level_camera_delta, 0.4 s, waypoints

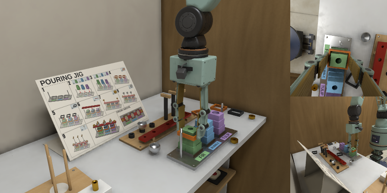R 139 355 696, 0 100 0, -72 0 69, 64. Camera 456, -1 32 95, 100 3 0

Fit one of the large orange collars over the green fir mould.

R500510500500500500492
